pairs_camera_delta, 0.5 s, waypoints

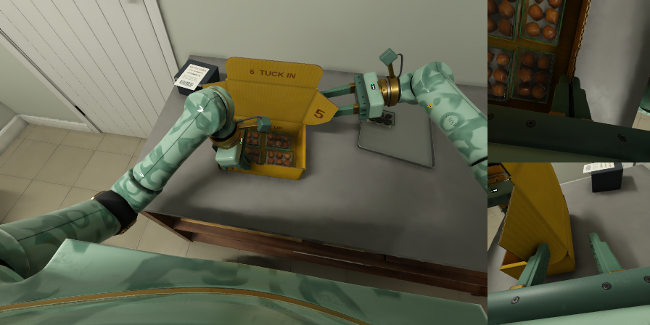R 215 -156 533, -91 9 41, 14 -86 49, 56. L 8 5 544, 34 49 80, -15 87 -47, 3. Base. Head 8 61. Camera 534, 0 -49 -87

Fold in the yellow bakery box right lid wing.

R: position x=-40 y=+6 z=-8 rotation rx=-0.1 ry=-1.2 rz=+0.6 grip=+3 | L: position x=+0 y=+1 z=+2 rotation rx=-0.4 ry=-0.2 rz=-0.2 grip=+3 | base forward=+0 left=+0 turn_left=+0.0
